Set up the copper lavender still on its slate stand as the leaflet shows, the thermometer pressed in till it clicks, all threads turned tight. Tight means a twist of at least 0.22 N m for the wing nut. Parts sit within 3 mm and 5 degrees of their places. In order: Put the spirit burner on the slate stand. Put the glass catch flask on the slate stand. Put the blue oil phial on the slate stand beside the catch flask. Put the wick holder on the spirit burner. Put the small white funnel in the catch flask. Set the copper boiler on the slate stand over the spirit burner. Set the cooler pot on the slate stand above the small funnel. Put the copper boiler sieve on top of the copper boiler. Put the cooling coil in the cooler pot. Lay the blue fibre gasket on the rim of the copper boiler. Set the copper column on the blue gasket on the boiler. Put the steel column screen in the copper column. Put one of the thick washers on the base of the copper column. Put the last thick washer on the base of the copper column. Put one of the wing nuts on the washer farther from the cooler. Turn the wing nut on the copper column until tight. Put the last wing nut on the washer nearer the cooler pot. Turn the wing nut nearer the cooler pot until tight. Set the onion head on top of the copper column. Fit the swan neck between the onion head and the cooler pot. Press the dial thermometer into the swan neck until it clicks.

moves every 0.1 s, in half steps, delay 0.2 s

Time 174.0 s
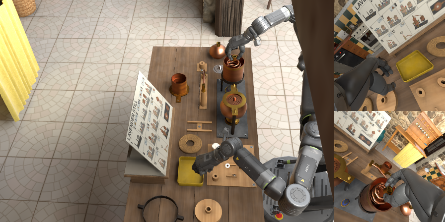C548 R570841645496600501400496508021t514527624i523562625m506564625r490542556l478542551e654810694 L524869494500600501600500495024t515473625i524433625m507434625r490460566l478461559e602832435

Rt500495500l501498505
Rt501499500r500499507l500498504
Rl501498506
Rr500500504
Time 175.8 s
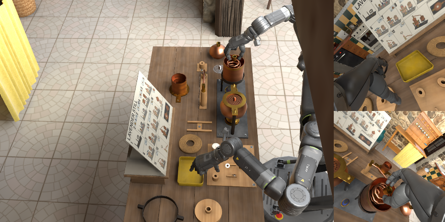C548 R570841645496600501400496508033t515522624i523571625m506571625r490540566l479539559e654810694 L524869494500600501600500495071t515512623i515395624m506457578r490460566l478461559e602832435

hold
hold
hold
R503488499t500495500i500505500m501505500 L499492493t500496501i500509501
R502476501t500490500i500511500m501511500 L498484483t500490502i500514502
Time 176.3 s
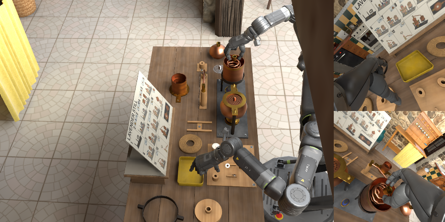C548 R570841645496600501400496508033t515522624i523571625m506571625r490540566l479539559e654810694 L524869493500600501600500495071t515512623i515395624m506456575r490460566l478461559e602832435

R497460501500494500500t500485500i500515500m500515500 L493472467t500489501i500516497
R493450501500488500500t500482500i500517500m500517500 L489462451t500488500i500513491
R482446504498482499500t500481500i500517500m500518500 L485454438t500490495i500512484
R472454506498478499500t500482500i500517500m500518500 L483454433t500489490i501511486
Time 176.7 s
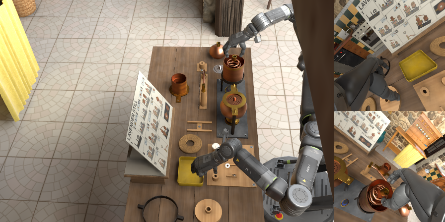C548 R569834645496600500400496504062t515508624i524586626m506586625r490540566l479539559e653808694 L522864487500600501600500495050t515500625i515414622m506456575r490460566l478461559e604831434

R475468505500480500500t500485499m500515500 L485460438t500488483i501510491
R485480503500488500500i500506499 L488472451t501490486i502510497
R495490502i500504499 L493486467t501489491i501506499
L497496480t501491498i500502500
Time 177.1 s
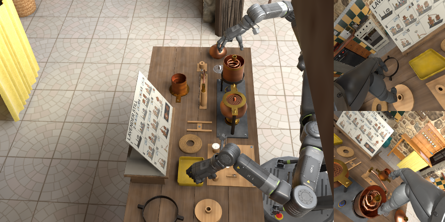C548 R564827646497600499400497491096t515489623i524603625m506606626r490540566l479539559e650806692 L518857474500600501600500495028t516485610i517427608m506456575r490460566l478461559e607831433

R502498501 Lt500495499i501506499m500500499r500500499
Lt500501499i500501500r500499500
Lt500499499
Lr500500501
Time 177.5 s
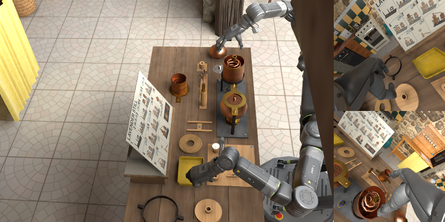C548 R564826646497600499400497491096t515488623i524606624m506606626r490540566l479539559e649806692 L518856472500600501600500495019t516479606i517432607m506456574r490460565l478461559e607831432

Lm500500501
Lt500497499i500504499m499500500r500501500
L502498501t501491498i502510497m500500497r500500497l501500498
R503498504 Lt500499500i500501500m501500500r500500499l501500500
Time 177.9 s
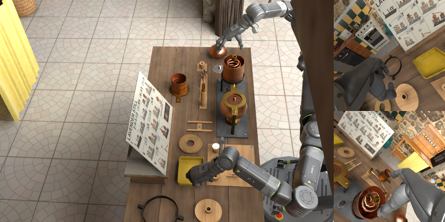C548 R564826646497600499400497491096t515488623i524606624m506606626r490540566l479539559e649806692 L518856472500600501600500495016t517476606i517433607m506456574r490460566l478461559e607831432

Lt500501501i499496501m500500501r500500501
Li499494502m500500502l500500502
Ll500500501
hold
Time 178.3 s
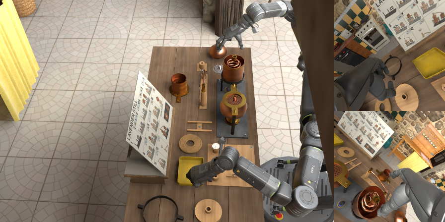C548 R564826646497600499400497491096t515488623i524606624m506606626r490540566l479539559e649806692 L518857472500600501600500495016t517475606i517431608m506457574r490460566l479461560e607831432

hold
B500502498
B498509492
R503498499 B496520483
B494530475
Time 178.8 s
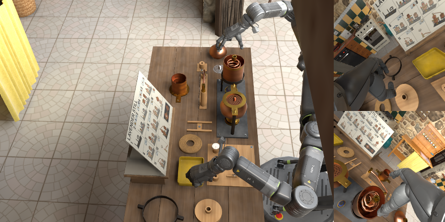C548 R565827646497600499400497493096t515488623i524606624m506607626r490540566l479539559e651806691 L516856473500600500600500493016t517475606i517431608m506457574r490460566l479461560e606831431

B493539468
B492547461
B491553456
B491558451
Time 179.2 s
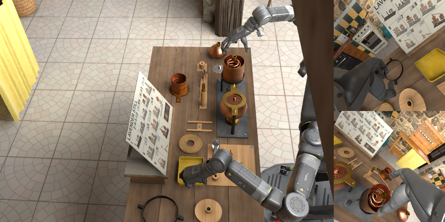C548 R572826638497600500400497502096t515488623i524606624m506607626r490540566l479539559e662806675 L508856470500600501599500485016t517475606i517431608m506457574r490460566l479461560e593831421

B491562447
B490563446
B490563447
B490560450
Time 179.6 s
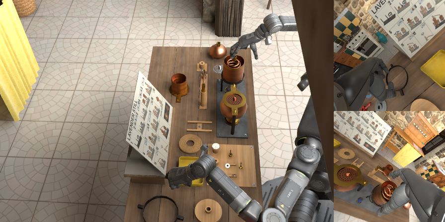C548 R582826625497600500402497517096t515488623i524606624m506607626r490540566l479539559e677806648 L492856469500600500595500469016t517475606i517431608m506457574r490460566l479461560e568831408

B491557453
B492551457
B493544463
B494536470
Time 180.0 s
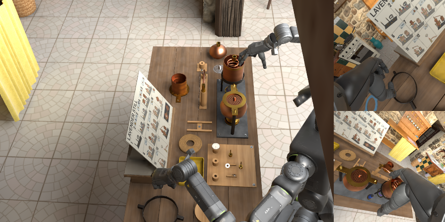C548 R589826611497600501405497531096t515488623i524606624m506607626r490540566l479539559e686806620 L478857469501600501590500456016t517475606i517431608m506457574r490460566l479461560e544831398

B495526478
B497515486
hold
hold
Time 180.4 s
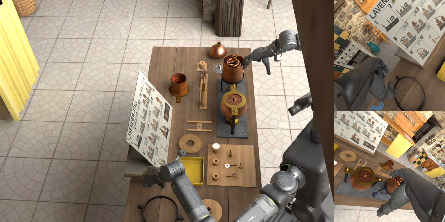C548 R592826604497600501408497538096t515488623i524606624m506607626r490540566l479539559e690806606 L470857471501600501586500450016t517475606i517431608m506457574r490460566l479461560e532831395

hold
hold
hold
hold
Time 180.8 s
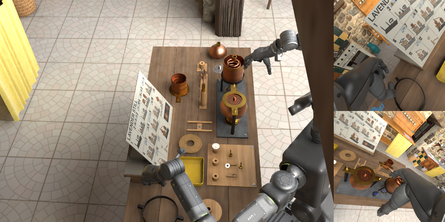C548 R592826605497600501408497538096t515488623i524606624m506607626r490540566l479539559e689806606 L471856472501600500586500450016t517475606i517431608m506457574r490460566l479461560e532831395

hold
hold
hold
hold
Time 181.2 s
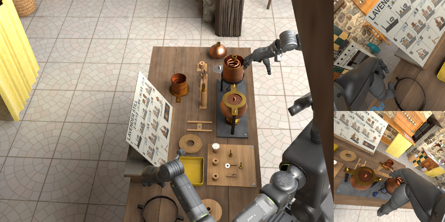C548 R592826605497600501408497538096t515488623i524606624m506607626r490540566l479539559e689806606 L471857471501600500586500450016t517475606i517431608m506457574r490460566l479461560e532831395

hold
Re499500502 Le498510504
hold
Re502500501 Le498514504
hold
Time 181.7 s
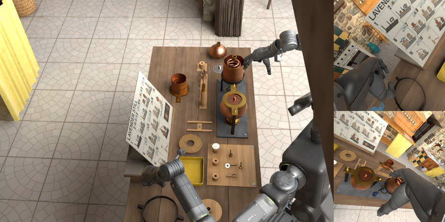C548 R592826605497600501408497538096t515488623i524606624m506607626r490540566l479539559e689806606 L471857471501600500586499450016t517475606i517431608m506457574r490460566l479461560e532832396

Le497514505
hold
Re497500501 Le496520507
Le495524509
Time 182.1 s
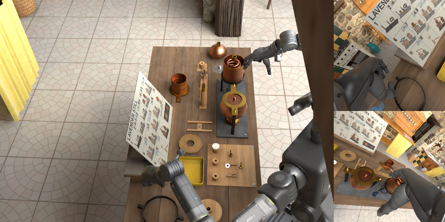C548 R592827605497600501408497538096t515488623i524606624m506607626r490540566l479539559e689807606 L471857471501600500586499450016t517475606i517431608m506457574r490460566l479461560e531834396

Le494530511
Le493536514
Le491538518
Le490546524
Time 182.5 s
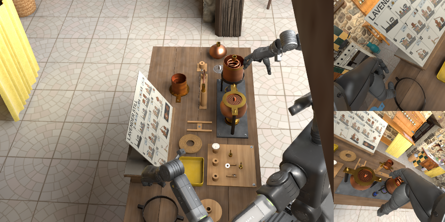C548 R592826605497600501408497538096t515488623i524606624m506607626r490540566l479539559e689806607 L471856471501600501586500450016t517475606i517431608m506457574r490460566l479461560e530840398

Le488554532
Le488560539
Le489556542
hold
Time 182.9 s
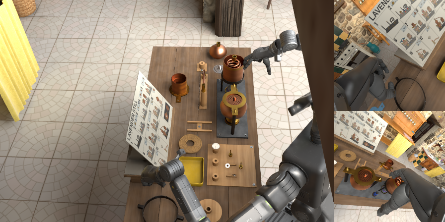C548 R592826605497600501408497538096t515488623i524606624m506607626r490540566l479539559e689806607 L470856471501600501586500450016t517475606i517431608m506457574r490460566l479461560e528851404

hold
Le497504505
hold
hold
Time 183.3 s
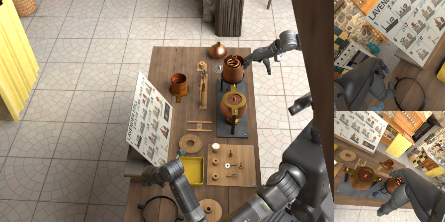C548 R592826605497600501408497538096t515488623i524606624m506607626r490540566l479539559e689806607 L471857471501600500586500450016t517475606i517431608m506457574r490460566l479461560e527855408

L498500490
L492506477
L481512458
L473520440500498500500
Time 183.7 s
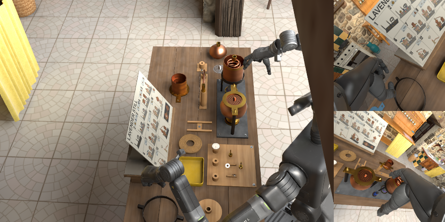C548 R592826605497600501408497538096t515488623i524606624m506607626r490540566l479539559e689806607 L470857469501600500586500450016t517475606i517431608m506457574r490460566l479461560e528855407

L464528422500496500500
L458534412500494500500
L455536409499492502500
L455538409499492502500
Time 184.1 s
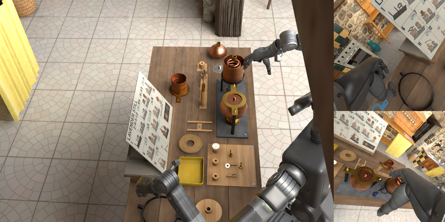C548 R592826605497600501408497538096t515488623i524606624m506607626r490540566l479539559e689806607 L463862457501600501587500451016t517475606i517431608m506457574r490460566l479461560e533857400

L456540411499494502500
L456542411499494502500
L457544414497492501500
L458546417497492501500
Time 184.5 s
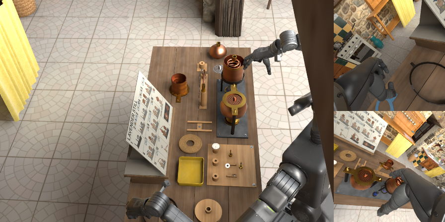C548 R592826605497600501408497538096t515488623i524606624m506607626r490540566l479539559e689806607 L453871438500600501590500455016t517475606i517431608m506457574r490460566l479461560e536861398

L460552418499494502500
L460556422499494502500
L460560429
L465560438
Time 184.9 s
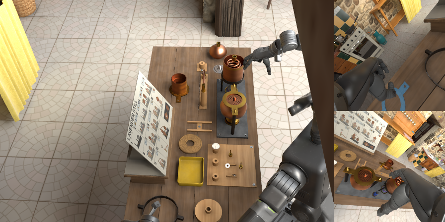C548 R592826605497600501408497538096t515488623i524606624m506607626r490540566l479539559e689806607 L444882420500600501592500460016t517475606i517431608m506457574r490460566l479461560e536862399

L471558456499498502500
L479550471
L486536484
L493520492
